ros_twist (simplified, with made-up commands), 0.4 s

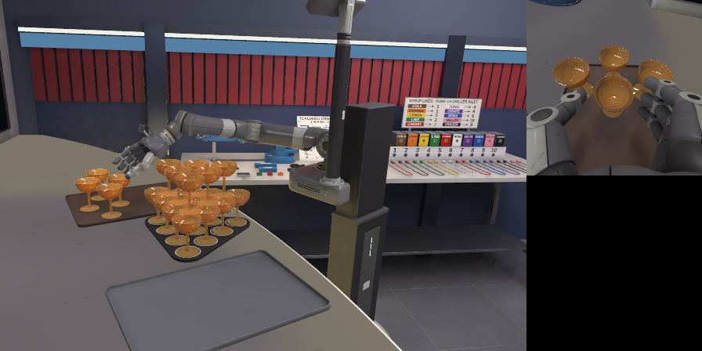R 459 711 134, 21 79 -58, 97 -25 0, 95, tips 0 -60 176, 30 58 178, 0 58 178, -30 58 178. Base. Camera -957 1402 575, 68 -67 -29, -69 -72 3

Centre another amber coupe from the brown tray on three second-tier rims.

twist: {linear: {x: 0.012, y: 0.048, z: -0.062}, angular: {x: 0.01, y: 0.01, z: -0.02}}
gripper: {position: 0.096}
thumb: {thumb_x: 0.000, thumb_y: 0.000, thumb_z: 0.000}
index: {index_x: 0.000, index_y: 0.000, index_z: 0.000}
middle: {middle_x: 0.000, middle_y: 0.000, middle_z: 0.000}
ring: {ring_x: 0.000, ring_y: 0.000, ring_z: 0.000}
cmd_vel: {linear: {x: 0.000, y: 0.000}, angular: {z: 0.000}}
